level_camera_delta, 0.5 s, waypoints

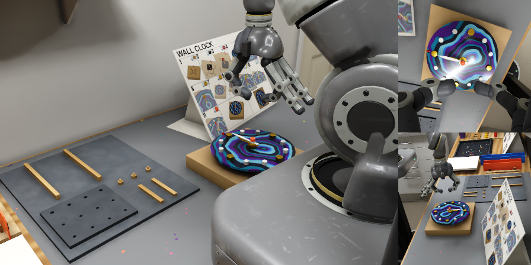R 137 328 845, 3 100 -1, 82 -3 -57, 27, tips 0 -26 158, 30 122 159, 0 24 160, -30 121 160. Base. Camera 529, 0 44 90, 100 1 0

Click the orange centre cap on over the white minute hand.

R500479501499499500523t500488502i500504497m500511502r500502498 B500500500
